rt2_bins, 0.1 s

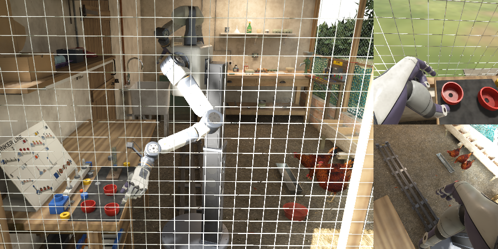R 300 -251 1350, 38 -8 -92, -61 -77 -18, 96, tips 15 -12 123, 21 106 124, 4 106 125, -13 107 122, -28 104 102. L 110 699 926, 54 33 -77, 51 -86 0, 47, tips 15 -5 124, 15 -90 125, 6 -44 74, -10 -40 66, -22 -39 60. Base. Camera -456 1618 1571, 29 -91 -31, -95 -31 1

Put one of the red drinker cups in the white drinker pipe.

0 128 128 128 128 128 128 0 128 128 128 128 128 128 128 128 128 128 128 128 128 128 128 129 129 126 128 128 128 128 128 128 128 128 128 128 128 128 128 128 128 128 128 128 128 128 128 128
